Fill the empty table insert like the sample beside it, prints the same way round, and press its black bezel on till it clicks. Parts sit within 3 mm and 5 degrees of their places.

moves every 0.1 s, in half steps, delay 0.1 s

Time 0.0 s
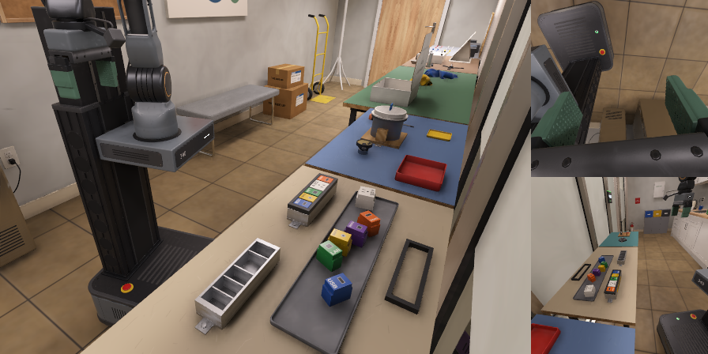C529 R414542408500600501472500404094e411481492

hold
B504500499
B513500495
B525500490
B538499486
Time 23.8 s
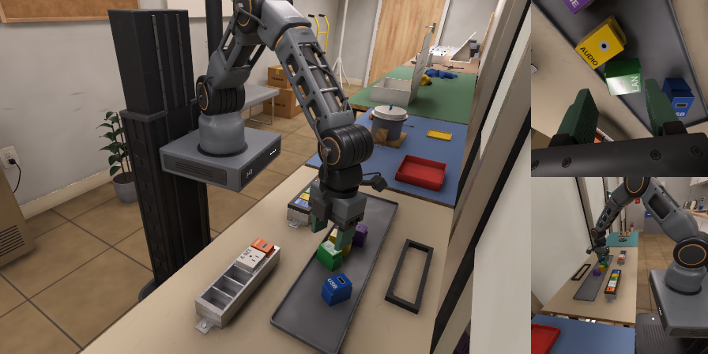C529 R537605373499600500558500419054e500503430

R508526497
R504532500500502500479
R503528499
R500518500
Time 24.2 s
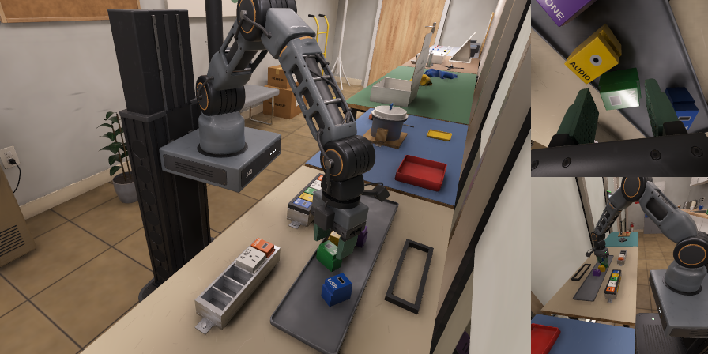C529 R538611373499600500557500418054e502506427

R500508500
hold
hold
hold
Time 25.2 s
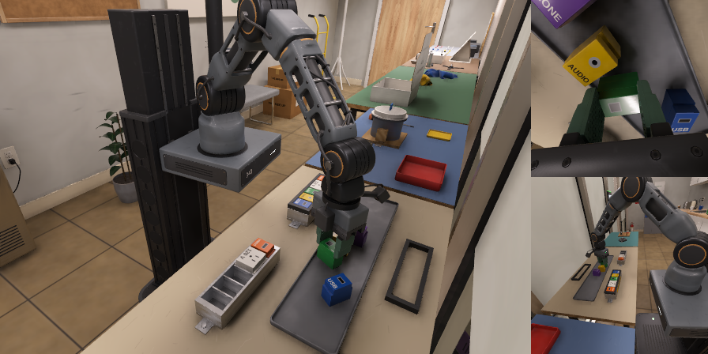C529 R538608373499600500557500418039e500504429

R486446496500524500500
R474462490501542498500
R459480483501566498500
R448492478502584501500
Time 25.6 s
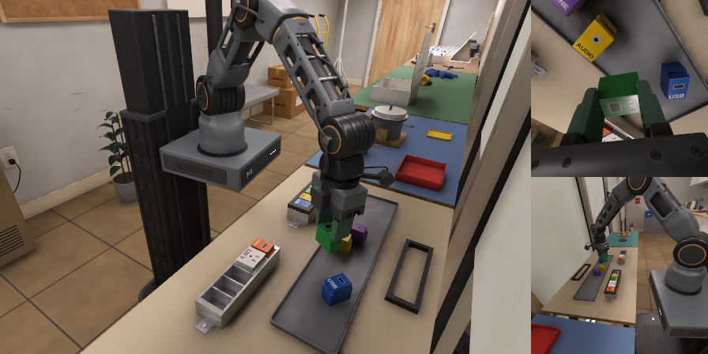C529 R534598371500600500535500406039e496500431

R444500478502592501500
R444500478500594500500
R442500478500594500500
R442500478500592500500
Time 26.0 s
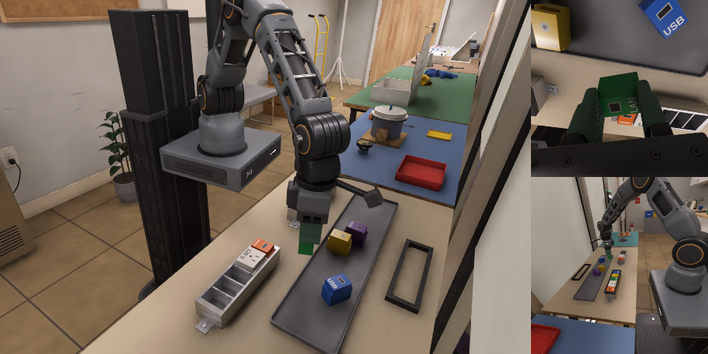C529 R522597366500600500466500406039e490499430

R444500478500594500500
R444500478500594500500
R445500477500594500500
R445500477502594501500
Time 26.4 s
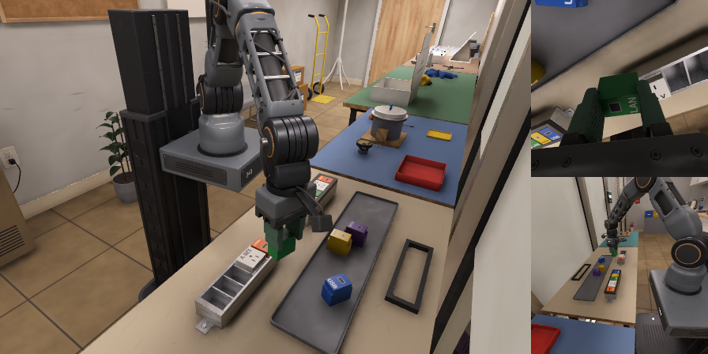C529 R509597361500600500412500452039e485499427

R444500478502594501500
R444500478500592500500
R447498480500586500500
R456500482500574500500
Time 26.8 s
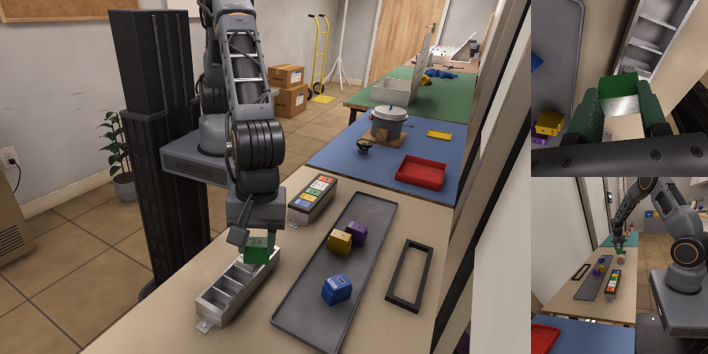C529 R496597356500600500402500522039e480500425

R470508488500550500500
R483516494500528500500
R495520497500512500500
R498520499
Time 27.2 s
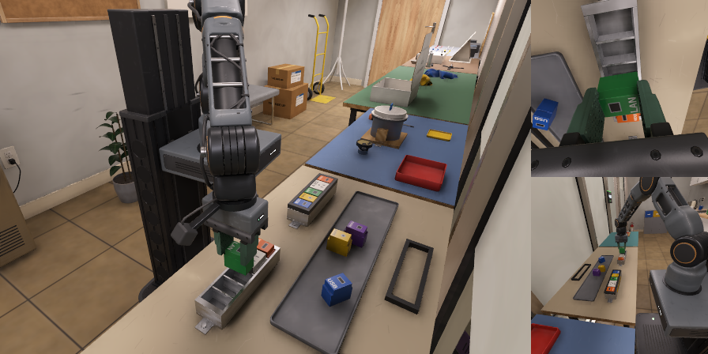C529 R491600354501600500415500553039e478502423

R500514500
hold
hold
hold
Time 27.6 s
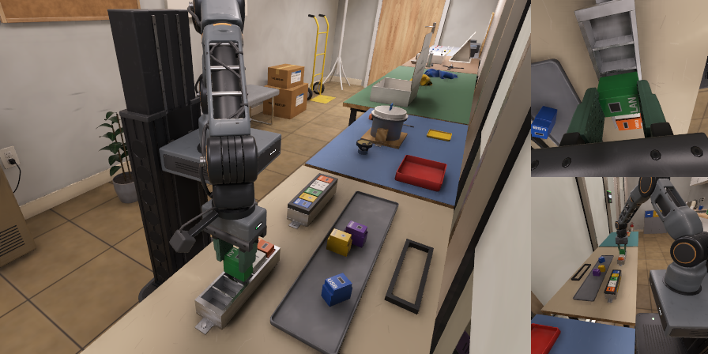C529 R491602354501600500415500553039e478502422

hold
R501502503
R501504503
R502508501
R500510500
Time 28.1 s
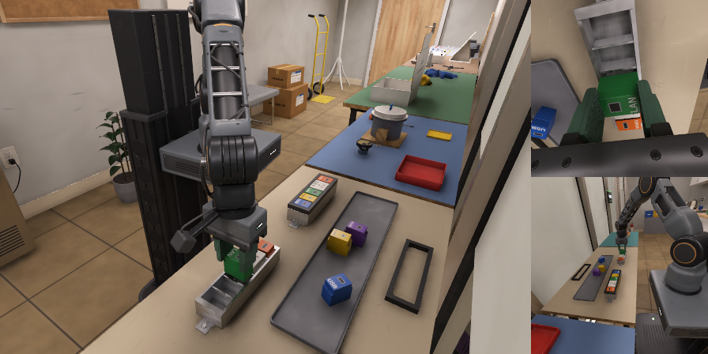C529 R491603354500600500415500553039e478503422

R500510500
R500510500
R500512500
R500512500
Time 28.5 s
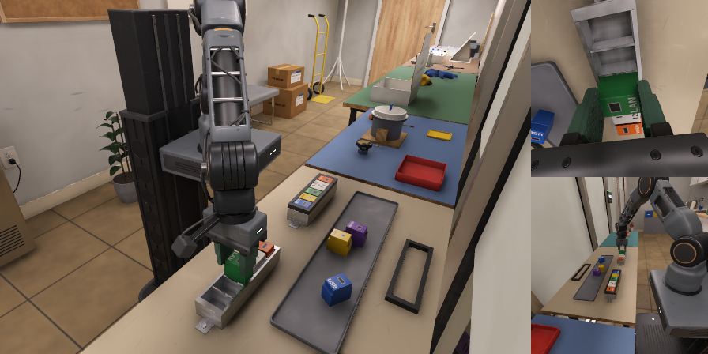C529 R491606354501600500415500553039e479504421

R500510500
R500510500
R500510500
R500510500
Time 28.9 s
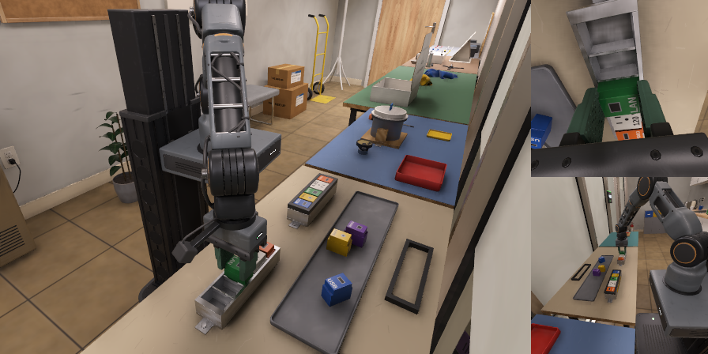C529 R491608354501600500415500553039e479505420

R500510500
R500510500
R500510500
R500510500
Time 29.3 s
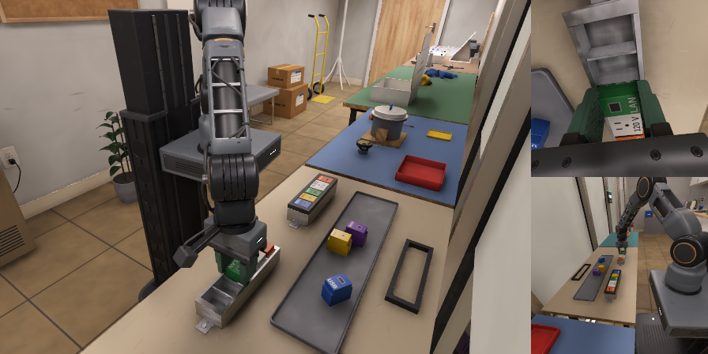C529 R491610354501600500415500553039e479506419

R500506500
R500502500500500500510
R500500500500500500509
hold
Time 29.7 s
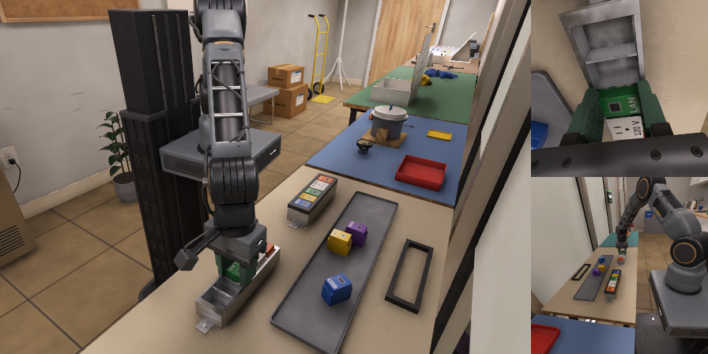C529 R491611354501600500415500553039e479506418

hold
hold
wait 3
R500488500500500500506
R502474501
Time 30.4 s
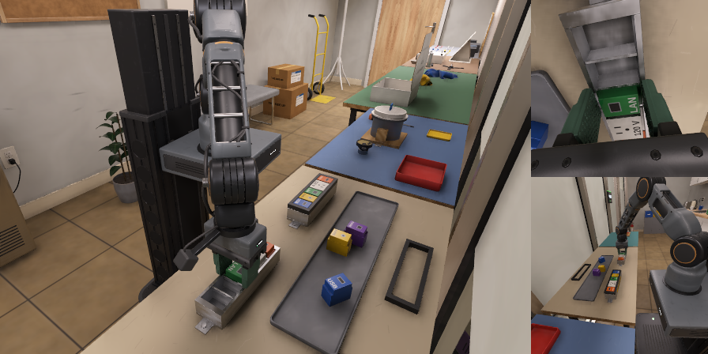C529 R491611354501600500415500553048e479506419

R514464509
R530462516
R559474529
R585490544
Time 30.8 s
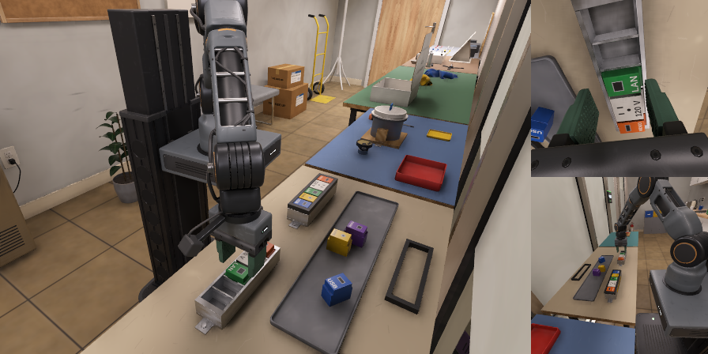C529 R496603357500600500415500553054e482501424

R599498552
R605498555
R607500554
R607500554
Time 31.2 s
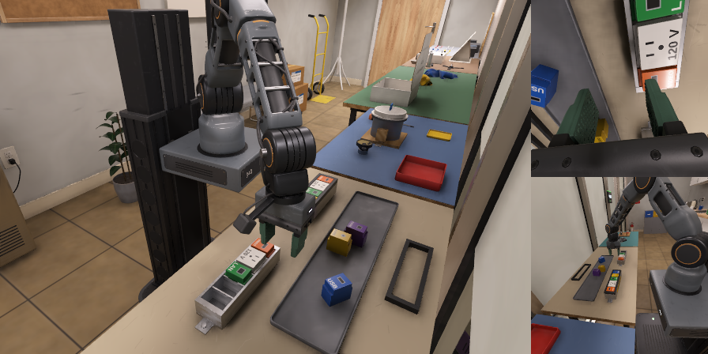C529 R518603368500600500415500553054e491499430

R605500553500498500500
R596500551
R573500538
R545502523501500498500
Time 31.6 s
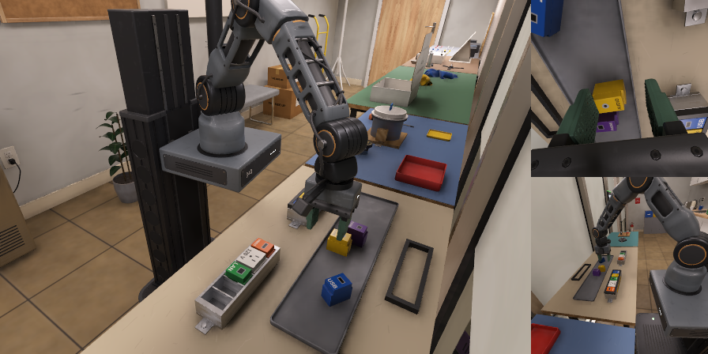C529 R540603380499600500415500552054e500500434

R520506509
R505510503
hold
R501502498
